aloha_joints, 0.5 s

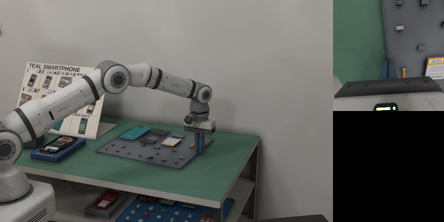R joints 34 63 50 0 67 -31, 666 -404 817, 0 0 -100, 5 100 0, 3. Torso joints 432. Base. Camera -952 -996 1539, 87 39 -31, 41 -91 -1
[0.588, 1.097, 0.878, 0.000, 1.166, -0.536, 0.02, 0.432, 0.000, 0.000, 0.000]

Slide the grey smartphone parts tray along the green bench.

[0.589, 1.090, 0.878, 0.000, 1.173, -0.538, 0.00, 0.432, 0.000, 0.000, 0.000]
